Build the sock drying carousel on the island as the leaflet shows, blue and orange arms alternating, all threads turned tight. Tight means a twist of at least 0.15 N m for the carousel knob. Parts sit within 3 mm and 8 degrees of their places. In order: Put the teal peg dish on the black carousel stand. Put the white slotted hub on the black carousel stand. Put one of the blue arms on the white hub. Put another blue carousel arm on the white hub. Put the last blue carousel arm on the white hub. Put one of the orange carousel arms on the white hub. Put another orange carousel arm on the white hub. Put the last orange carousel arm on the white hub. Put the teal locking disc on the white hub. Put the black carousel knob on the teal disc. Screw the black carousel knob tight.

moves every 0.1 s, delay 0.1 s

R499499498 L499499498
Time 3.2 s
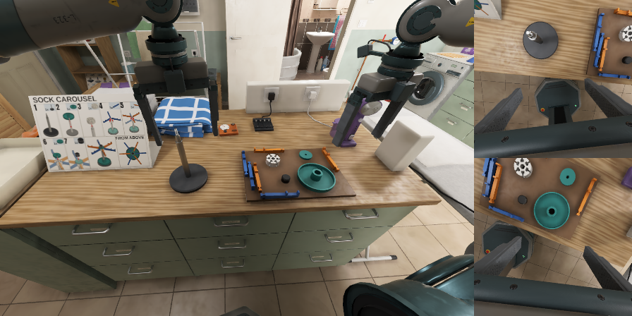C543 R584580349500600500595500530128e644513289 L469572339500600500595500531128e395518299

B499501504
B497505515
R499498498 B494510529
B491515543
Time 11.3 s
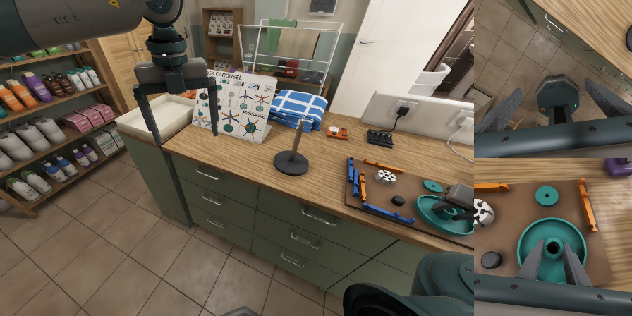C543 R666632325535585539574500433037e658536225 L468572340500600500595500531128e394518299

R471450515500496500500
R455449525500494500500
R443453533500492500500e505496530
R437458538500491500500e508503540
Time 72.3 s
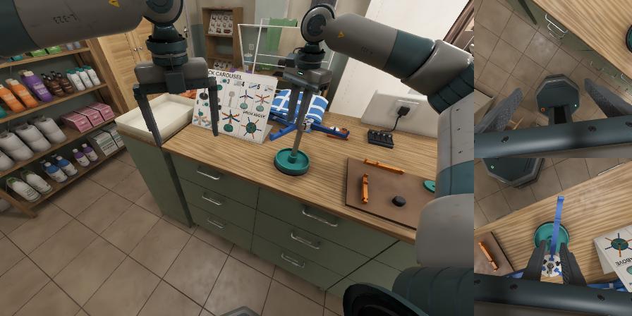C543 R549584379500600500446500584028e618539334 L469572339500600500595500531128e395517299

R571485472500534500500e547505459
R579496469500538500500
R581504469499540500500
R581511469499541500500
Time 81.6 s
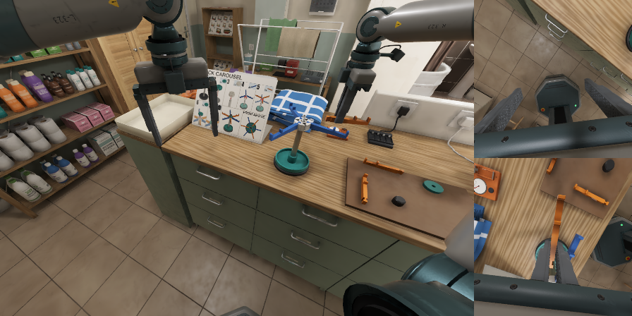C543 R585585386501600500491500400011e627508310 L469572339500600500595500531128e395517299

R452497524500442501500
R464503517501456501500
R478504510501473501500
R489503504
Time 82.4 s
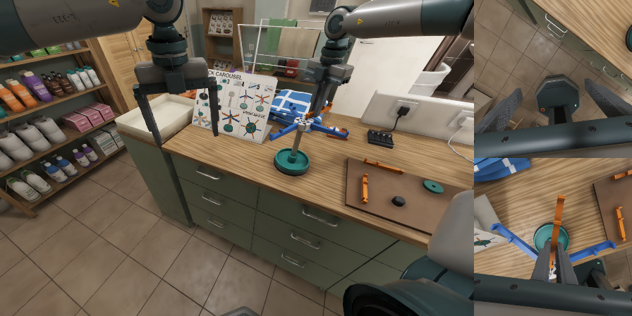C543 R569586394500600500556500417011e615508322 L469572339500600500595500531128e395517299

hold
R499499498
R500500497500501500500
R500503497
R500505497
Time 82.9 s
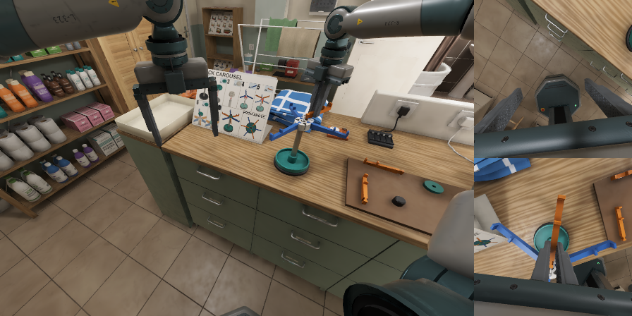C543 R569586394500600500556500417011e615508322 L469572339500600500595500531128e395517299

hold
hold
R499500499
hold
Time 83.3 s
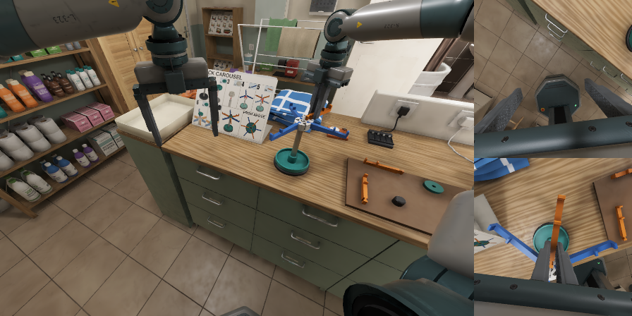C543 R569587394500600500556500417011e615509322 L469572339500600500595500531128e395517299

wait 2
R499502499
R499506499
R499510499500499500500
R499511498
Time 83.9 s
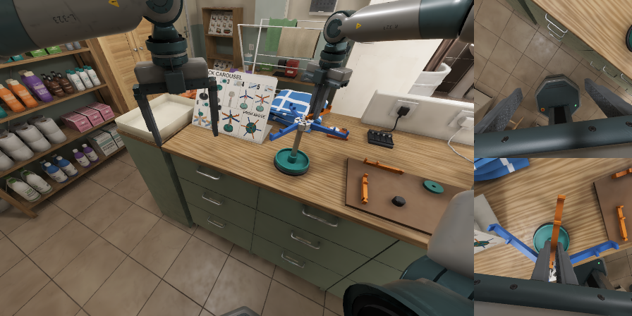C543 R569588394500600500556500417011e615509323 L469572339500600500595500531128e395517299

R499508498
hold
hold
hold
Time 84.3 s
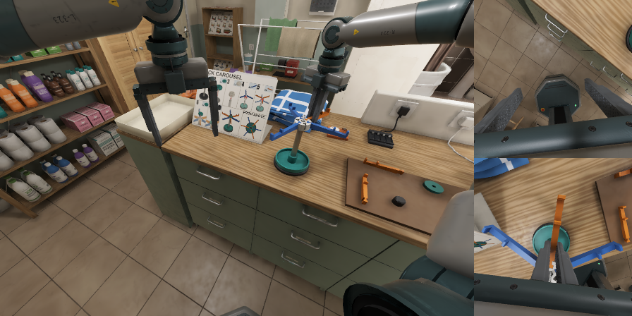C543 R569591394500600500556500417011e615510323 L469572339500600500595500531128e395517299

R499500499500500499514
hold
hold
hold
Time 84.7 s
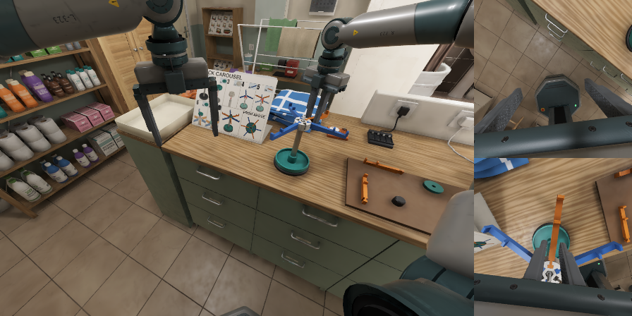C543 R569592394500600500556500417025e615510323 L469572339500600500595500531128e395517299

R500498498
hold
hold
hold
R499485499
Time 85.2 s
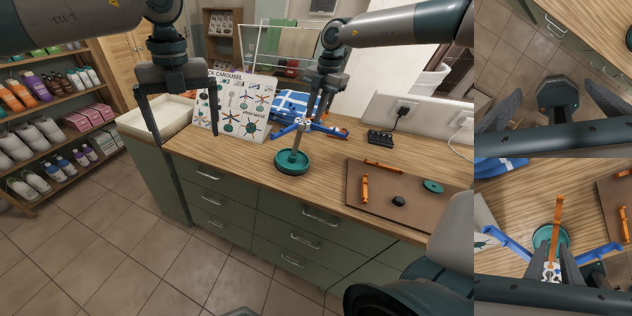C543 R569592394500600500556500417025e615510323 L469572339500600500595500531128e395517299

R501472496500499500503e500496497
R510460485501497500500e511493486
R523458470500495500500
R537467453500492500500
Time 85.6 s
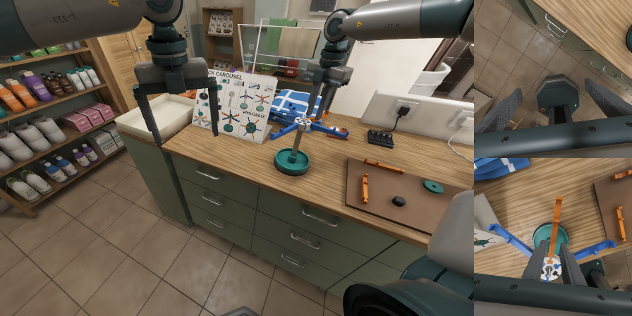C543 R570585393500600500557500418028e616509321 L469572339500600500595500531128e395517298

R548481440500490500500
R554492433500489500500
R557500431499488500500
R556511431499487500500e560564451
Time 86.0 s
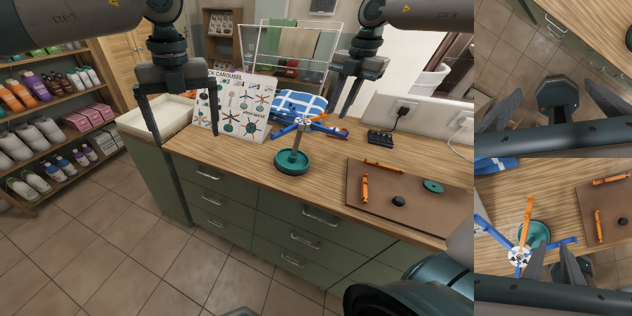C543 R583577378500600501564501424028e633512307 L469572339500600500595500531128e395517299

R552524435498486499500e555584457
R544545444498486499500e545600467
R535562454499486499500
R528575463499487499500
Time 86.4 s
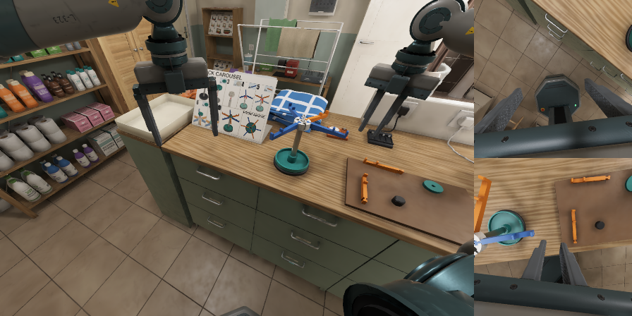C543 R600583358499600501575501433028e651536292 L469572339500600500595500531128e395517299

R522581469499487499500
R520583472499487499500e498609477
R518580474499488499500e495592470
R515569478499491499500e496563469
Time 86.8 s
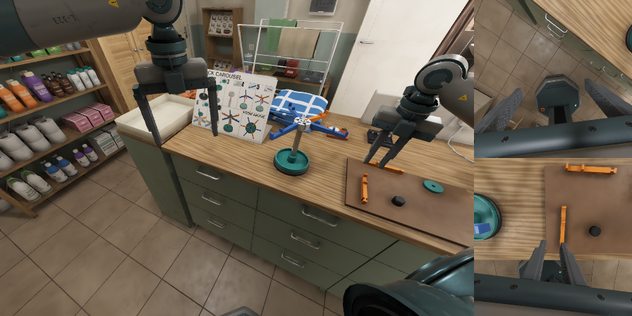C543 R609607348499600501583502445028e656574285 L468572339500600500595500531128e394517299

R511553483499494499500e499535472
R506533489e501513482
R503517494500498499500
hold
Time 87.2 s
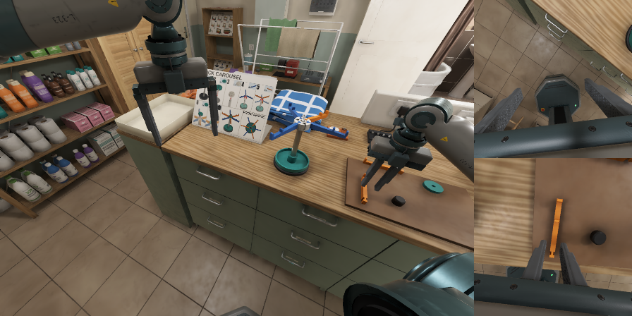C543 R613626343499600500588501452028e655590276 L468572339500600500595500531128e394517299

hold
hold
hold
R498508499e502493499
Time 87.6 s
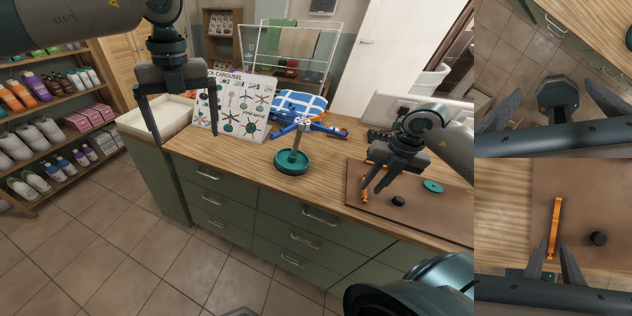C543 R613628343500600500588500453028e655590275 L469572339500600500595500531128e395517299

R498517499e504490495
R498524499e506487492
R499525499e505487493
R499518499
